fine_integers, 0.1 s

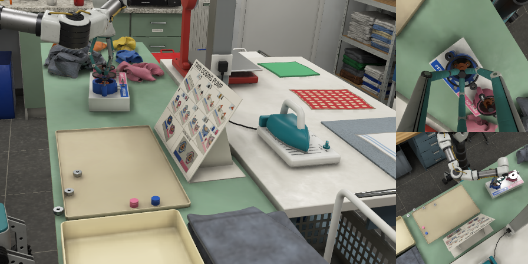R 565 -34 145, 0 0 -100, -18 98 0, 16, tips 0 -14 200, 13 8 199, -12 7 199. Base. Camera 61 -1924 752, 41 82 -40, 91 -42 7
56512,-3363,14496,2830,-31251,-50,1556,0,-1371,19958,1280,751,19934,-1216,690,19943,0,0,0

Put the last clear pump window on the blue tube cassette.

56558,-3312,14401,2845,-31281,-87,77,0,-745,19737,561,375,19715,-520,223,19669,5,2,4
